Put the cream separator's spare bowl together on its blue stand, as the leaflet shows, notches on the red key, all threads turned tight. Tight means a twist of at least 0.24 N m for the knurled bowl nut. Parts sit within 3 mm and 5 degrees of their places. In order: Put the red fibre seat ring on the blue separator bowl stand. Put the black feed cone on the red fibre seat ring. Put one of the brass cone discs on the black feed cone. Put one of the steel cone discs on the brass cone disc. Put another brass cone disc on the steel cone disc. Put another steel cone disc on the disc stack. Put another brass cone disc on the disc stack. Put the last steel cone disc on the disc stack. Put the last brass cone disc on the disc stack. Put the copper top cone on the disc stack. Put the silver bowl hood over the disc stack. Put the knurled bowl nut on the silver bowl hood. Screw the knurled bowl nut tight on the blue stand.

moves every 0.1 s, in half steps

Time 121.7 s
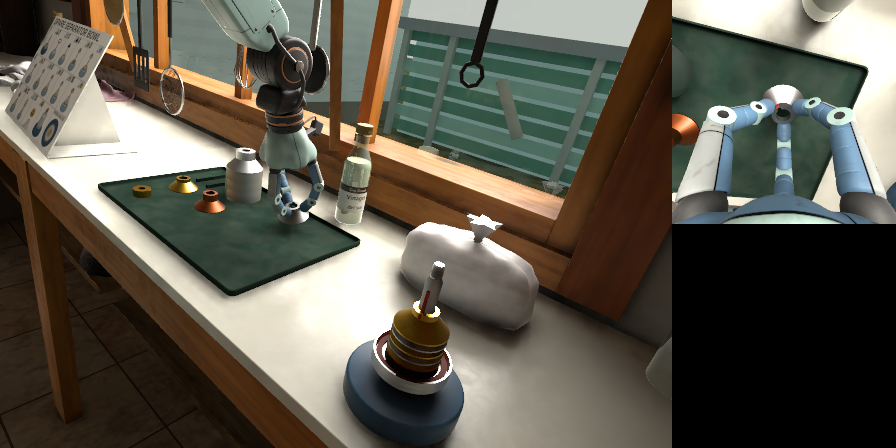C525 R497574425519596519556505417023t500479646i516510646m483510646e435461367

R529528421491446476500
R527526422490446474500
R527520422488448473500
R528510425486450474500i497495498m502499500
R528492429482452476500t500504499i495494497
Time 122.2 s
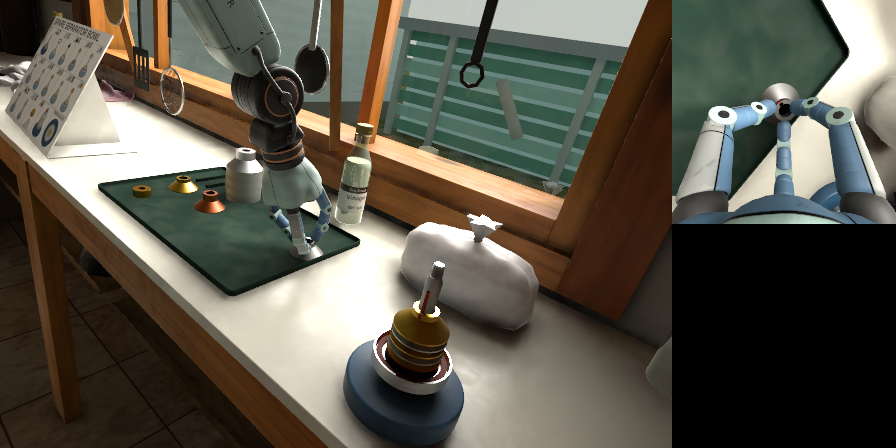C525 R505579404532592522587480455021t500480646i516507646m484509645e437458358

R531470433480452477500i495498498m504498499
R532456435478450481500t500504499i494499498m504498498
R531446437474448484500t500503499i496500499m504498498
R530442439471448487500i497499499
R530440439471448487500t500501502i501501503m499500503
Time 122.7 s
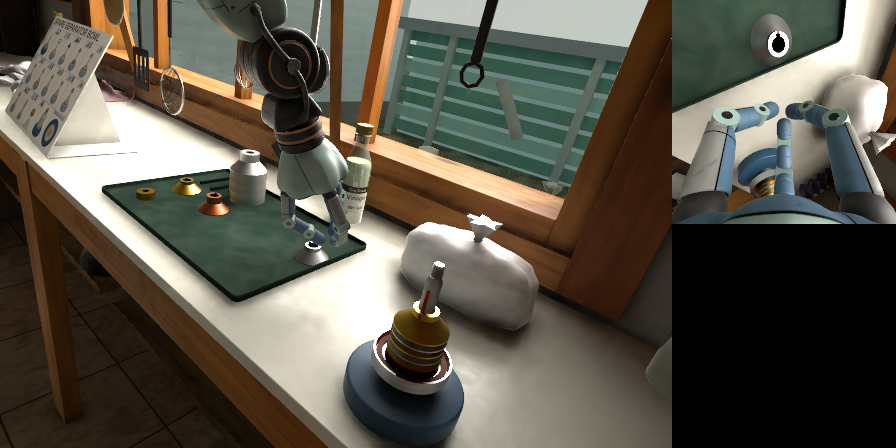C525 R513565386538591518592461506010t500485644i509505643m489507644e432452348

R530442439473448488500i501501503
R529446441474452490500t500501501i500500502m500500502
R518468464483470494500t500504501i497498501m504498501
Rt500505500i496498500
Rt500505500i496498500m505497500
